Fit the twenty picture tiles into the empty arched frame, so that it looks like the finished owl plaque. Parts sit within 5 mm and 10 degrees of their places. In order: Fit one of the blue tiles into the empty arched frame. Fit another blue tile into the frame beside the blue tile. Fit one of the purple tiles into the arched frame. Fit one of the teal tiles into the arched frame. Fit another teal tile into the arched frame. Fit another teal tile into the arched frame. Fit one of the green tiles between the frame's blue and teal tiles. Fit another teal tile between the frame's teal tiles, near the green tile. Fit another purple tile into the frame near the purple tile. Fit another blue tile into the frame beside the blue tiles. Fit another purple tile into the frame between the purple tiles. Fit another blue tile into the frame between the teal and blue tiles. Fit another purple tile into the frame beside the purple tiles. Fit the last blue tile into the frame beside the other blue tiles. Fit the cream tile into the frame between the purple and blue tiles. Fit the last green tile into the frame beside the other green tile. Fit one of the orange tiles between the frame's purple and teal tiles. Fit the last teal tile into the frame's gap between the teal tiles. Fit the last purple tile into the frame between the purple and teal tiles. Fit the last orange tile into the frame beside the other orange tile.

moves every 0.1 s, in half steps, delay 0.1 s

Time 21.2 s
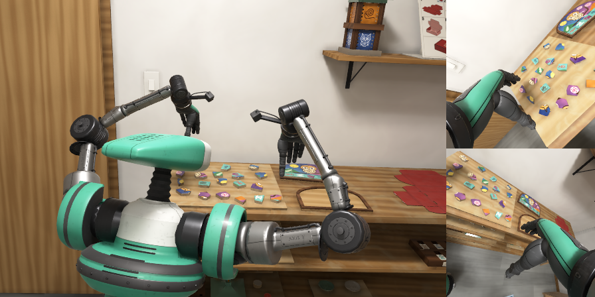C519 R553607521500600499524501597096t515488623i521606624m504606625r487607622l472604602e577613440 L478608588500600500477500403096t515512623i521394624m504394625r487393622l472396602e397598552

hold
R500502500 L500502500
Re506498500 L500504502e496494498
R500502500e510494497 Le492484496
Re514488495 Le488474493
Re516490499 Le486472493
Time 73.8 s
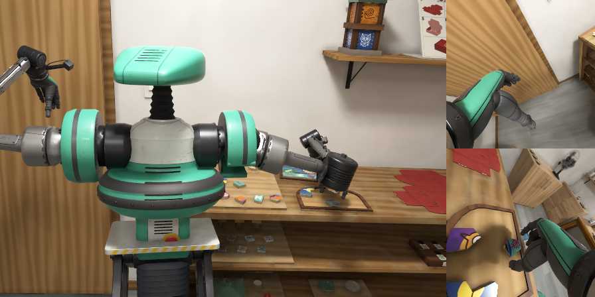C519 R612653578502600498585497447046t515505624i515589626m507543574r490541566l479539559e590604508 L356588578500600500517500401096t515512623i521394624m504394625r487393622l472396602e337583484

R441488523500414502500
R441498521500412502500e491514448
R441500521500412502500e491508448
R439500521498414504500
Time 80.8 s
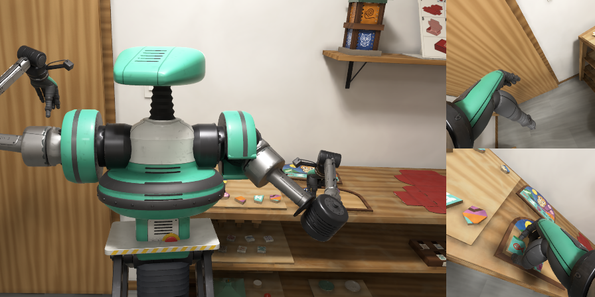C519 R592657576500600502501498600023t515521624i515572626m507545563r490543556l478542551e573621470 L356587578500600500517500401096t515512623i521394624m504394625r487393622l472396602e337583485

R502508502496502494500
R502512502
R500516500498500498500
R496514496
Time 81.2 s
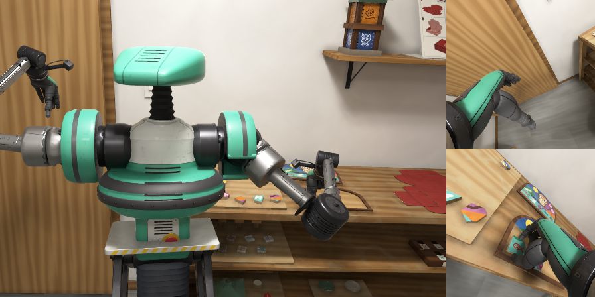C519 R592659576502600500502500600023t515521624i515572626m507545563r490543556l478542551e574621470 L356588578500600500517500401096t515512623i521394624m504394625r487393622l472396602e337583484

R496506494
R496502496
R498500498
hold
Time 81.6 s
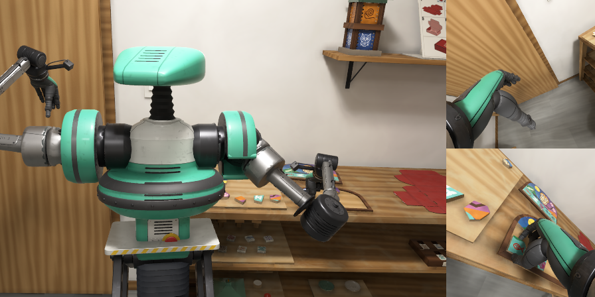C519 R591661575503600500502500600023t515521624i515572626m507545563r490543556l478542551e573621470 L356587578500600500517500401096t515512623i521394624m504394625r487393622l472396602e337583485

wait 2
Re490520507
Re481536511
Rt501507499i500493499e479538513
Rt500502500i500498500
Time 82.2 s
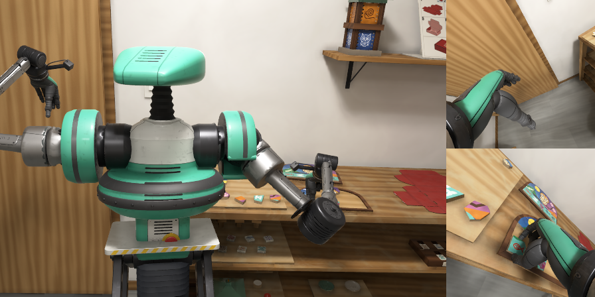C519 R591661575503600500501500600023t515521624i515572626m507545563r490543556l478542551e571625470 L356587578500600500517500401096t515512623i521394624m504394625r487393622l472396602e337583484

R500502500t500499500i500501500
R500502500t500499500
Rt500498500i500502500
R500498500t500498500i500502500
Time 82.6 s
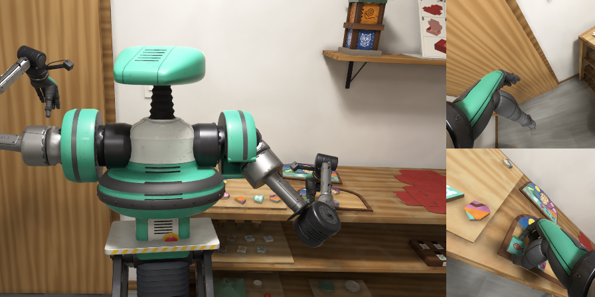C519 R591661575503600500501500600025t515519625i515573626m507545563r490543556l478542551e570627471 L356588578500600500517500401096t515512623i521394624m504394625r487393622l472396602e337582484

R500494500t500494500i500506500m500499502r500499501l500499501
R500482500t500490500i500511500m500499505r500497503l500500503
R498470500t500486500i500515500m500500506r500498506l500499504
R488458507500506500500t500488500i500513500m500500506
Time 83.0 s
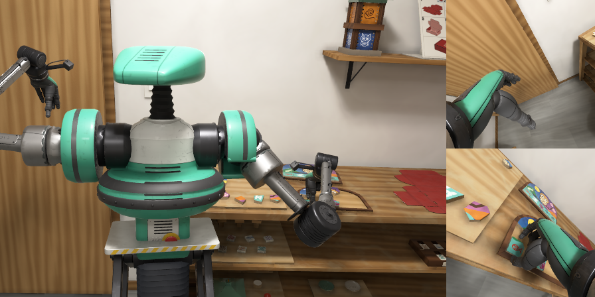C519 R591660575503600500502500600034t515513625i515580626m507544565r490541557l478541552e570627472 L356587578500600500517500401096t515512623i521394624m504394625r487393622l472396602e337582484

R475452515500512500500m499500505r500500503l501498505
R444464531500526500500m499499505r500500502l501498503
R415482547500540500500r500500502l501499503
R395494556502550500500r500500502
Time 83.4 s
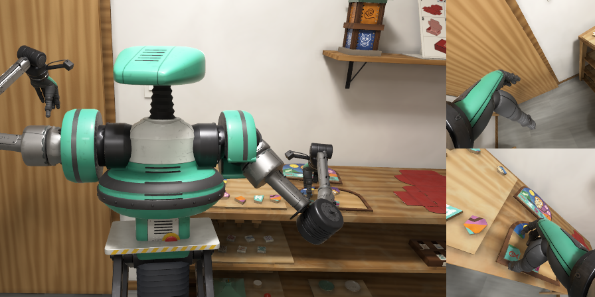C519 R586652578503600500511500599052t515502625i515592626m506544572r490540562l479539558e572626474 L356587578500600500517500401096t515512623i521394624m504394625r487393622l472396602e337582484

R387498556502554502500r500500502
R383498553502556502500r500500502l500500501
R387498548502554502500
R410498537502544502500e537468622
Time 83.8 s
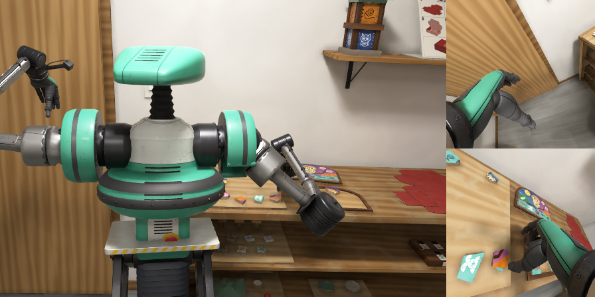C519 R563651589502600499546500589052t515501625i515592626m506544574r490540565l479539559e578627490 L356587578500600500517500401096t515512623i521394624m504394625r487393622l472396602e337582484

R433500526500532502500e534450602
R443502519500524502500e529436592
R447500517500524502500e517442591
R455500515500524502500e496478578
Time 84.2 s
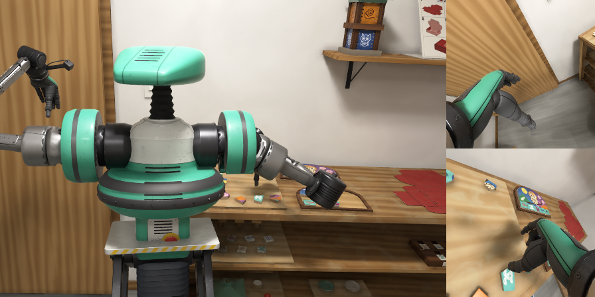C519 R548651595503600500567498574052t515501625i515592626m506544574r490540566l479539560e585618513 L356587578500600500517500401096t515512623i521394624m504394625r487393622l472396602e337582484

R459500512500520502500e477518561
R459500510500516502500e467540550
R461500510500514500500e467532550
R459500512500514502500e477498557
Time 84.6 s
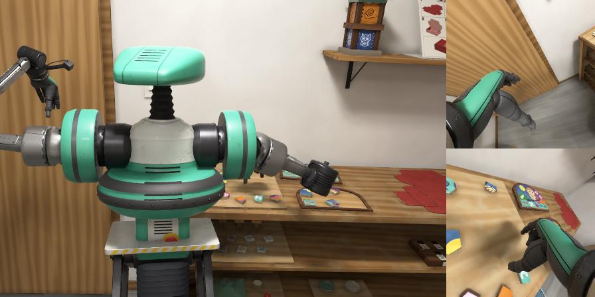C519 R539651598502600500578498563052t515501625i515592626m506544574r490540566l479539560e582618526 L356588578500600500517500401096t515512623i521394624m504394625r487393622l472396602e337583484

R459500512500514502500e490456567
R463498510500516500500e498430568
R464500508500518500500e494426566
R464500508498516502500e486432563
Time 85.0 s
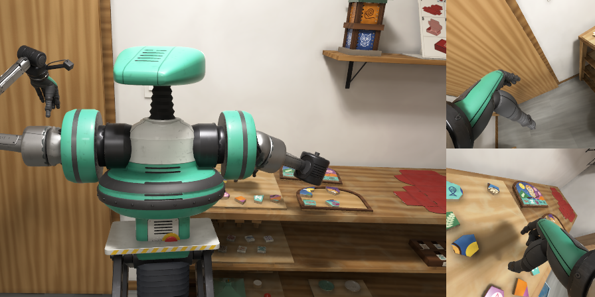C519 R531651600503600500584498554052t515501625i515592626m506544574r490540566l479539560e579613539 L356587578500600500517500401096t515512623i521394624m504394625r487393622l472396602e337582484

R464500508498516502500e477440559
R464498508500516500500e475448554
R462498508500516500500e467456552
R462498508500516500500e465464548
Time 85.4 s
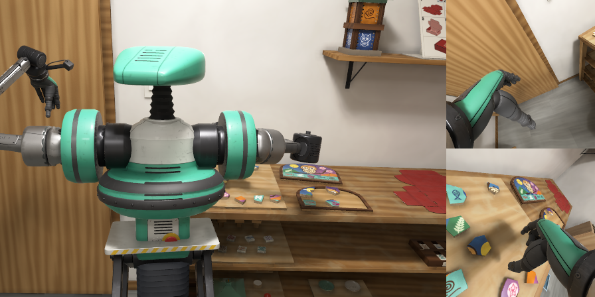C519 R523651602502600499590498543052t515501625i515592626m506544574r490540566l479539560e574600551 L356587578500600500517500401096t515512623i521394624m504394625r487393622l472396602e337582484

R447500511500524500500e443460561
R417504515500538500500e408454581
R393510518500548500500e381458587
R389516516500548500500e376478571
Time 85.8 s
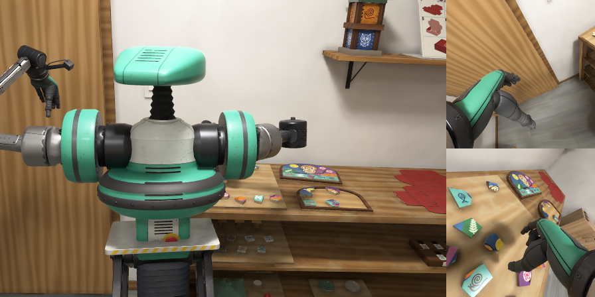C519 R512652604502600499596498526052t515501625i515592626m506544574r490540566l479539560e562592564 L357587578500600500517500401096t515512623i521394624m504394625r487393622l472396602e337582484

R406520511500540500500e395492548
R434520504500528502500e423494528
R462518500502516502500e455492515
R484512501e478490507
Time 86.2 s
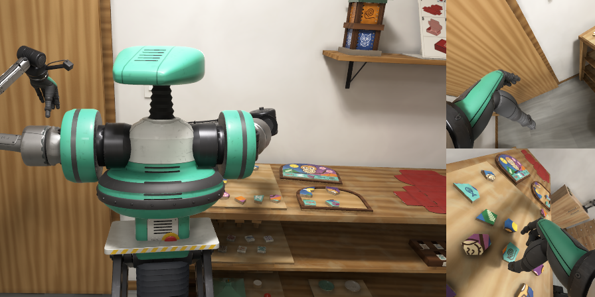C519 R493656606503600498600497498052t515501625i515592626m506544574r490540566l479539560e540589575 L356588578500600500517500401096t515512623i521394624m504394625r487393622l472396602e337582484

R496508500500502500500e492488502
Re494488502
hold
hold
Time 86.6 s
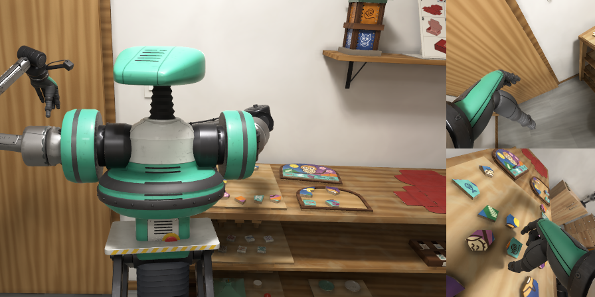C519 R491657606503600499600497494052t515501625i515592626m506544574r490540566l479539560e537586576 L356587578500600500517500401096t515512623i521394624m504394625r487393622l472396602e337582484

hold
hold
R502516500500500502500t500501500e496494500
R502532498500498502500t500507500i500495500e490490503
R500528498t500511500i500490500e490492503
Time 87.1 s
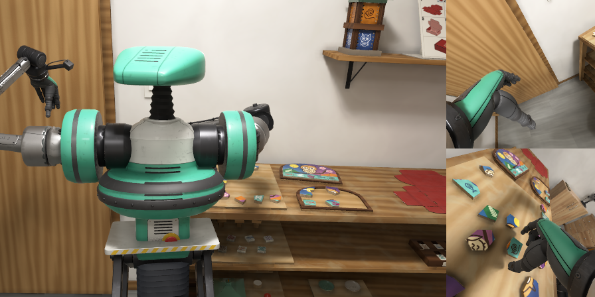C519 R491658606502600499600498494052t515501625i515592626m506544574r490540566l479539560e537586577 L356587578500600500517500401096t515512623i521394624m504394625r487393622l472396602e337582484

Rt500511500
R500500500t500510500i500491500
R502500500t500510500i500490500
Rt500509500i500489500
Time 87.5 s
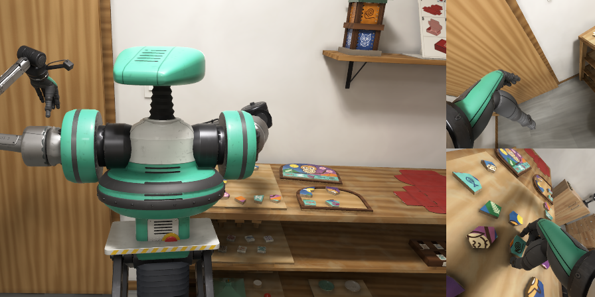C519 R491662606502600499600498495034t515514625i515582626m506544574r490540566l479539560e535585577 L356588578500600500517500401096t515512623i521394624m504394625r487393622l472396602e337583484

R500498500t500500499i500497499
R500484500t501503499i501494499m500500498r500500499l500500499e498482500
R502466500t501506498i501492498m501500497r500500497l501500497e500464498
R514450497t501508499e512452493
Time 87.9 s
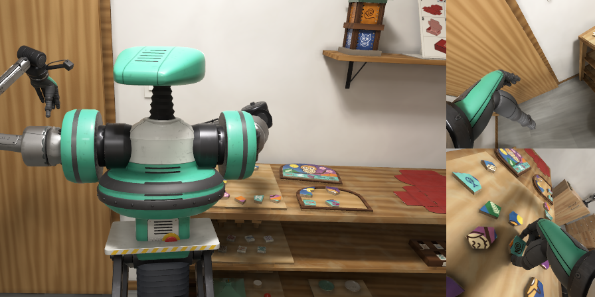C519 R491661606502600499600498495028t515517624i515576625m506544574r490540566l479539560e535584577 L356588578500600500517500401096t515512623i521394624m504394625r487393622l472396602e337583484

R532444492t500509499i500492499m500500497r500500497l501501497e525444487
R567460484m500500497r500500497l501500497e559452475
R599478480500498500500m500500497
R621494475i501491499m500500497r500500497l500500498
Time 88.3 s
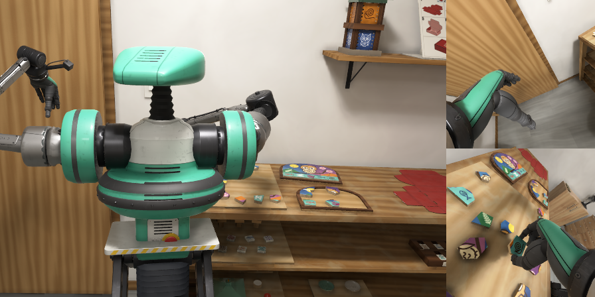C519 R497652605502600499600498496026t515518624i515575625m506544570r490540562l479540556e541573574 L356588578500600500517500401096t515512623i521394624m504394625r487393622l472396602e337583484

R627498473500496500500
R629500471m500500497r500501497l500500498
R629500471500496498500
R629500473m500500497l500501498
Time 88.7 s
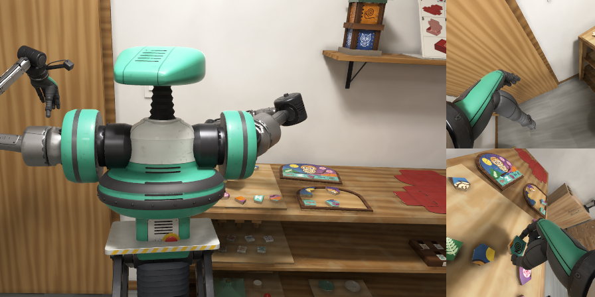C519 R523651600501600500600499498026t515518624i515575625m506544566r490540559l479540553e564573561 L356588578500600500517500401096t515512623i521394624m504394625r487393622l472396602e337583484

R629500473500496498500
R629500473m500501498r499501499
R629500473500498498500
R631500473500498498500r500501499l500501499
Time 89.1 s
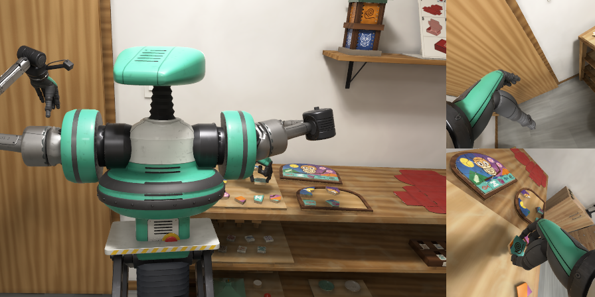C519 R549651594501600500600499500027t515518624i515575625m506544563r490541557l479541552e583580540 L356588578500600500517500401096t515512623i521394624m504394625r487393622l472396602e337583484

R631498473500496498500e537556378
R633498472r500502499e522546387
R633498472500498498500e510532397
R633500472500498498500
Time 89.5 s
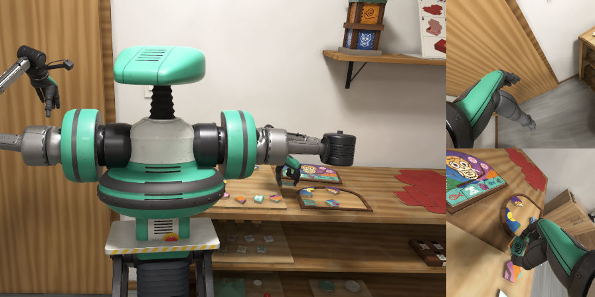C519 R575651589500600499600500503027t515518624i515575625m506545563r490542556l478541551e592591515 L356587578500600500517500401096t515512623i521394624m504394625r487393622l472396602e337582484

R631498475502496498500
R633500474
R633500474502496498500e493512442
R633502472e492514458
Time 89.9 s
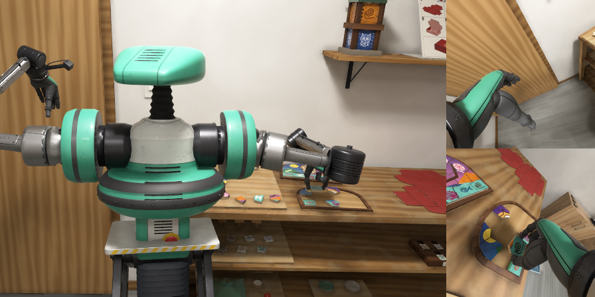C519 R602652583500600500600500505027t515518624i515575625m506545563r490543556l478542551e592595498 L356587578500600500517500401096t515512623i521394624m504394625r487393622l472396602e337582484

R631506473500496498500e492514468
R621512477
R607520478
R579520485502498498500
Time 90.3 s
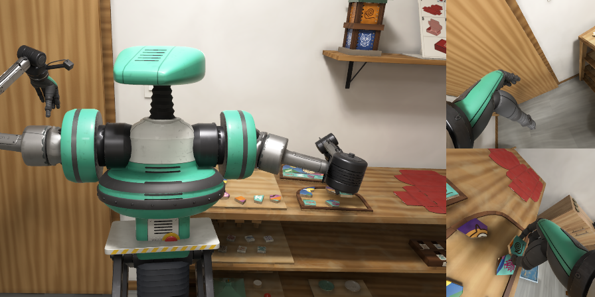C519 R628653578500600499600500507027t515518624i515575625m506545563r490543556l478542551e590598491 L356587578500600500517500401096t515512623i521394624m504394625r487393622l472396602e337582484

R552518493
R526514499
R510508499500500498500
hold
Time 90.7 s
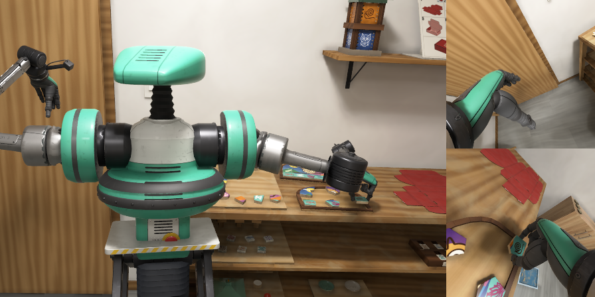C519 R640658575500600500600500508027t515518624i515575625m506545563r490543556l478542551e590597492 L356588578500600500517500401096t515512623i521394624m504394625r487393622l472396602e337582484

R500500500
hold
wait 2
R498500500502498500500
R498504498504498500500
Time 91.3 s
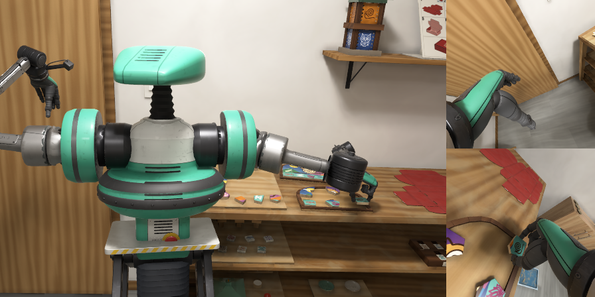C519 R640658575501600500600499508027t515518624i515575625m506545563r490543556l478542551e590597492 L356587578500600500517500401096t515512623i521394624m504394625r487393622l472396602e337582484

R498510498
R500514498
R502512498
R504508494
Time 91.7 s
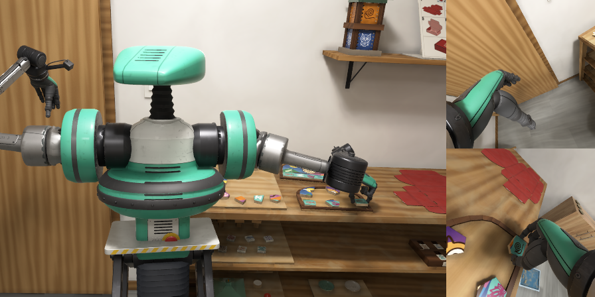C519 R640660575501600502600499509027t515518624i515575625m506545563r490543556l478542551e590597491 L356587578500600500517500401096t515512623i521394624m504394625r487393622l472396602e337582484

hold
R502500498
hold
hold
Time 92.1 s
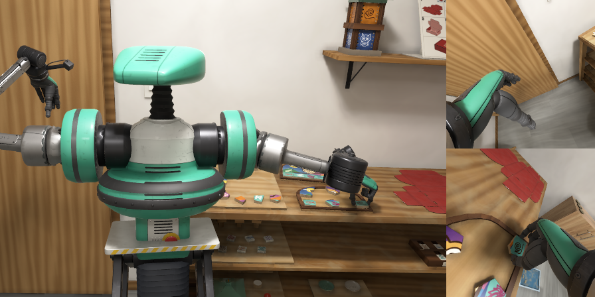C519 R640661574501600502600499509027t515518624i515575625m506545563r490543556l478542551e590597490 L356587578500600500517500401096t515512623i521394624m504394625r487393622l472396602e337582484

R500500500t500506499i501494499
Rt500502500i500498500
Rt500499500i500501500
Rt500499500i500501500
Rt500498500i500502500
R500494500t500498500i500502500
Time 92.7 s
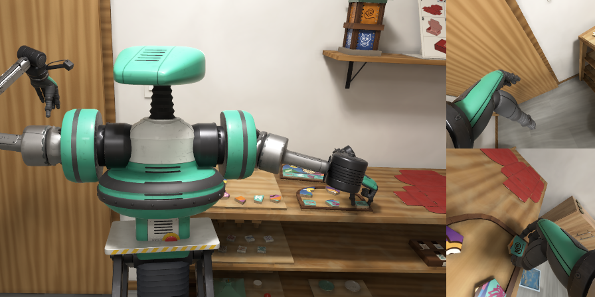C519 R640661574501600502600499509029t515516624i515577626m506545563r490543556l478542551e590597491 L356587578500600500517500401096t515512623i521394624m504394625r487393622l472396602e337582484

R500482500t500494500i500506500m500499502r500499502l500499501e498508496
R498470500500498500500t500490500i500511500m500499506r500498504l500499503
R486458505500492500500t500491500m500498507r500497505l501498506
R469452514500480500500m500499507r500499506
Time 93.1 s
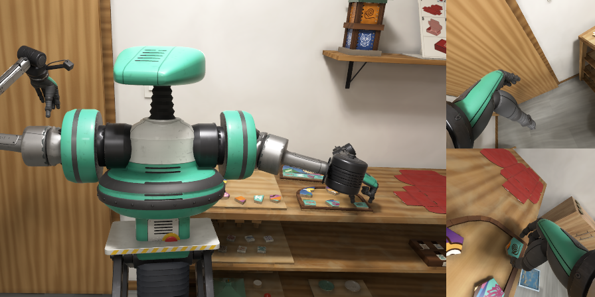C519 R640658574501600502600499509038t515511624i515583626m506544565r490542557l478541552e590598490 L356588578500600500517500401096t515512623i521394624m504394625r487393622l472396602e337583484

R435464528498456500500m500500506r500499503l500500502
R402482542498432500500m500501504r500500502l500500502
R381494551498418500500r500500502e493502476
R373498555498414500500r500500502l501499503e495504484
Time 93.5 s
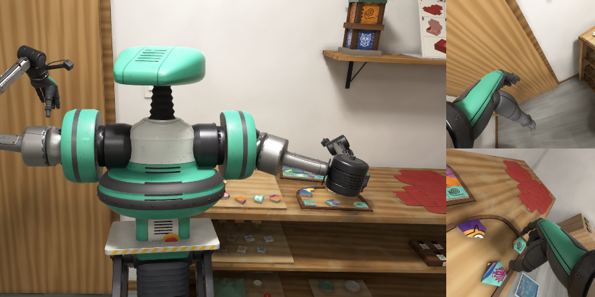C519 R628651580501600501593499537046t515505624i515588626m506543573r490540563l478540556e589597486 L356587578500600500517500401096t515512623i521394624m504394625r487393622l472396602e337583484

R371500557500412500500r500500502l500500502e500498494
R371500555500412502500r500500502e505492510
R369502556500412502500l500500501e509490524
R369500557500410502500e512490539
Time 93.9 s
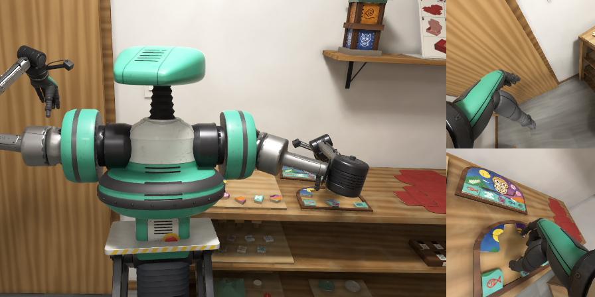C519 R602651591501600501555499584046t515505624i515588626m506543574r490540565l478539559e589597485 L356587578500600500517500401096t515512623i521394624m504394625r487393622l472396602e337582484

R371502557500410502500e513492555
R371500557500410502500e514490571
R371500557500412502500
R371500557500412502500
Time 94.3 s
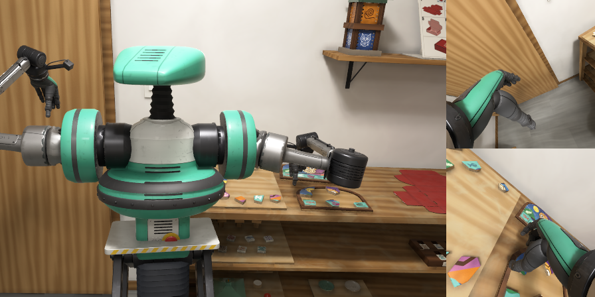C519 R575651602500600500494500600046t515505624i515588626m506543574r490540566l479539560e591595495 L356587578500600500517500401096t515512623i521394624m504394625r487393622l472396602e337582484

R369500557500412502500
R369502557500412502500
R371502557500412502500
R373502557500412502500
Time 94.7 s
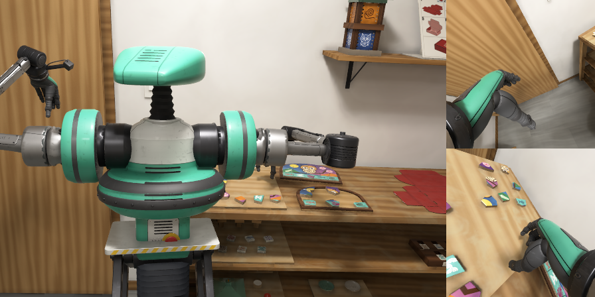C519 R549651613500600500437500578046t515505624i515588626m506543574r490540566l479539560e591589518 L356587578500600500517500401096t515512623i521394624m504394625r487393622l472396602e337583484

R371504557502412502500e434466652
R373508557502412502500
R381514553502418502500
R392522544502428502500
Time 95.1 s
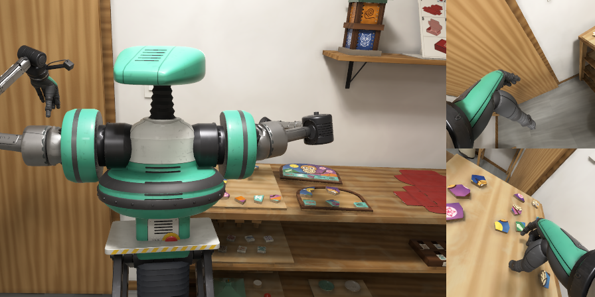C519 R523652625499600499403499526046t515505624i515588626m506543574r490540566l479539560e579583548 L356587578500600500517500401096t515512623i521394624m504394625r487393622l472396602e337582484

R420520533502446502500
R449518521502466502500
R476514509502484500500
R492508502500494500500
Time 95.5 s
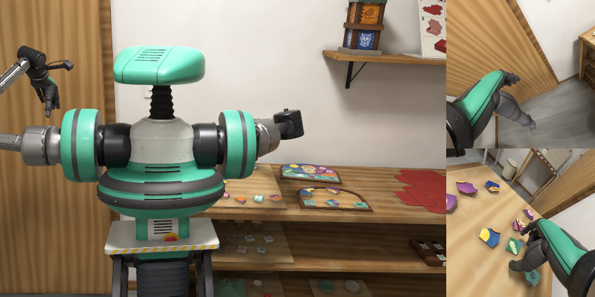C519 R505656632497600499401497486046t515505624i515588626m506543574r490540566l479539560e561587566 L356588578500600500517500401096t515512623i521394624m504394625r487393622l472396602e337582484

R500504500
R502502500
hold
hold
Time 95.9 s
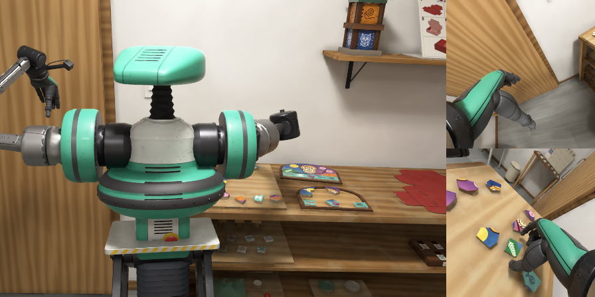C519 R504657632497600499401497483046t515505624i515588626m506543574r490540566l479539560e559588567 L356587578500600500517500401096t515512623i521394624m504394625r487393622l472396602e337582484

hold
R502516498502500500500t500506500i500495500
R504530496t500512500i500490500e500506500
R502528496t500512500i500489500
R500512500t500511500i500489500
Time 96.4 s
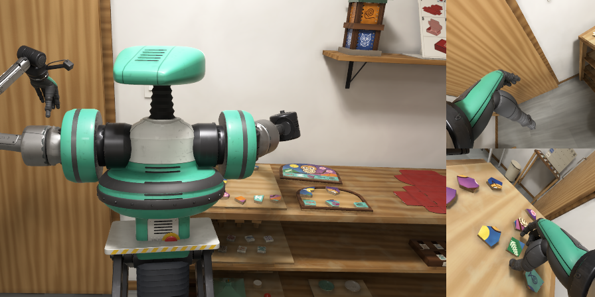C519 R505661632497600500401497483038t515510624i515583626m506543574r490540566l479539560e559589567 L356588578500600500517500401096t515512623i521394624m504394625r487393622l472396602e337582484

Rt500509500i500488500
Rt500508500i500494500
Rt500504500i500497500
R500496500t501501500i501495499r500500499l500500499
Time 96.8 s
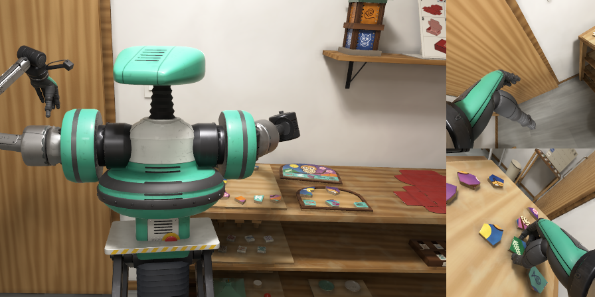C519 R505662632497600500401497483022t515521625i515572626m506543574r490540566l479539560e559589567 L356588578500600500517500401096t515512623i521394624m504394625r487393622l472396602e337582484

R500482500t501505499i501490498m500500497r500500497l501500497
R502466498i501490498
R512450493t500510498i501489498m500500497r500500497l501501497
R527446484500502500500i501490498m500500497r500500497l501500497
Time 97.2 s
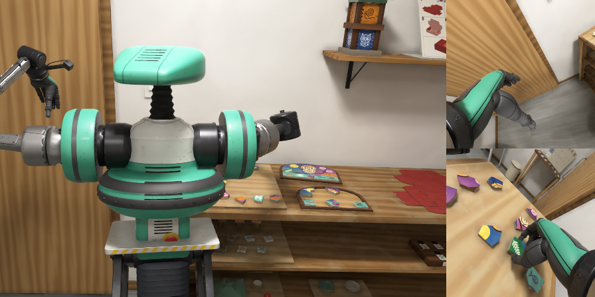C519 R505659632497600500401497483022t515520625i515570625m506544572r490540564l479539558e560588566 L356588578500600500517500401096t515512623i521394624m504394625r487393622l472396602e337582484

R558458467500504500500m500500497r500500497l500500498
R587480451500506500500t501509498m500500497r500500497l500500498e571486438
R609494440500508500500e576490424
R613498438498510500500m500500497r500501497l500501498
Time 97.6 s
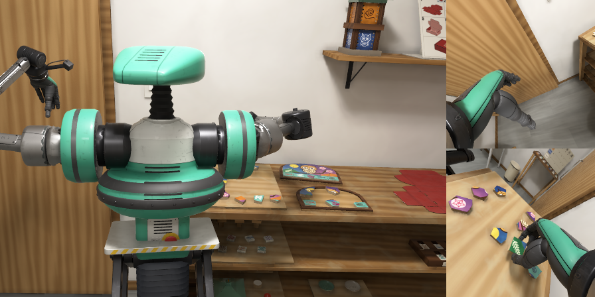C519 R516651626498600501401498486021t515520624i515570625m507544568r490540560l479539555e570584558 L356588578500600500517500401096t515512623i521394624m504394625r487393622l472396602e337582484

R615498435498508500500
R615500435498508500500
R617500435500508500500m500501498r499501498l500501498
R617500435500508500500
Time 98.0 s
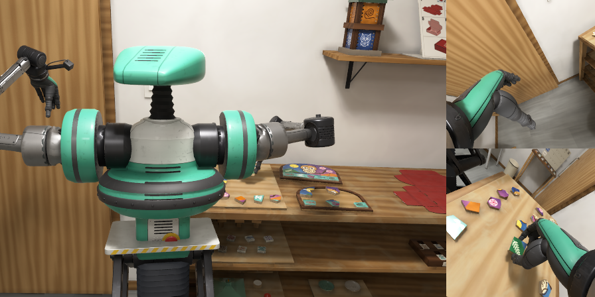C519 R539651613497600501400497492021t515520624i515570625m507544565r491541558l479540553e584585540 L356587578500600500517500401096t515512623i521394624m504394625r487393622l472396602e337582484

R617500435498508500500
R617500435498508500500m500501499r500502499l500501499
R615504437498510498500
R613508438498510498500
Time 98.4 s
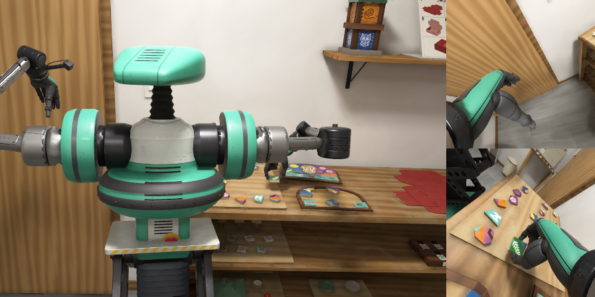C519 R563651600497600501400497498022t515520624i515570625m507545563r490542556l478541551e590588523 L356587578500600500517500401096t515512623i521394624m504394625r487393622l472396602e337582484

R605516442498508500500e505512452
R595520449500506500500e502512464
R570522462e501508480
R545516475500502498500e499506490
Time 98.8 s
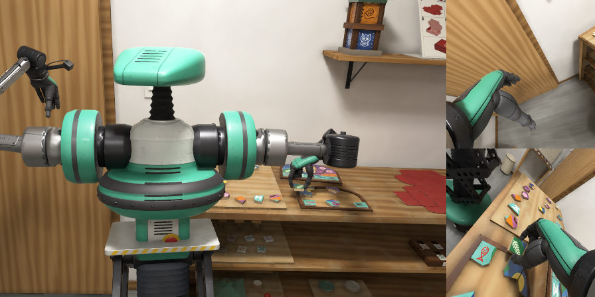C519 R584654588497600501400497504022t515520624i515570625m507545563r490543555l478542550e592590512 L356588578500600500517500401096t515512623i521394624m504394625r487393622l472396602e337583485

R521514489498502498500e500502498
R508510496
hold
hold
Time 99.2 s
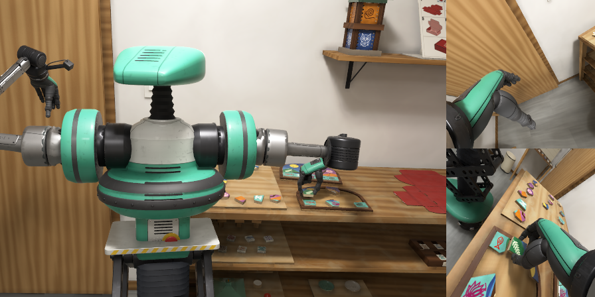C519 R591657585497600501400497506022t515520624i515570625m507545563r490543555l478542550e592590511 L356588578500600500517500401096t515512623i521394624m504394625r487393622l472396602e337582484

hold
hold
hold
R500502502498496502500
R500506504498494504500
